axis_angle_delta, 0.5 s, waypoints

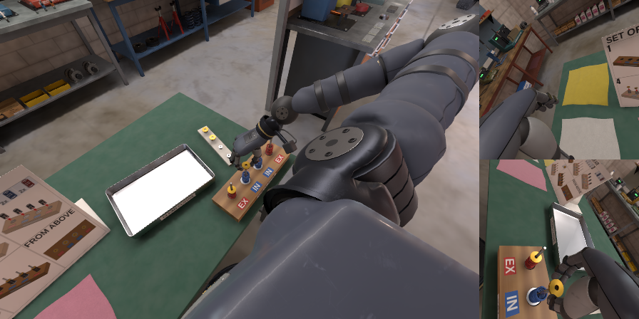R 308 -342 138, -2 0 -100, 61 79 -1, 22, tips 15 28 124, 24 65 125, 7 65 125, -10 43 56, -22 41 51. L 370 560 341, 0 0 -100, -82 -57 0, 96, tips 15 12 123, 21 -106 124, 4 -106 125, -13 -107 122, -28 -104 102. Base. Head -50 55. Camera 97 -55 674, 37 -44 -82, -77 -64 0

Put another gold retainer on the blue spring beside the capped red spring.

right position: 0.0 0.0 -0.7; gripper: 0.7; thumb: 0.0 0.9 -0.3; index: -0.1 -0.4 -0.1; middle: 0.0 -0.4 -0.1; ring: 0.0 0.0 0.0; little: 0.0 0.0 0.0
left position: 0.0 0.0 0.0
base: 0.0 0.0 0.0
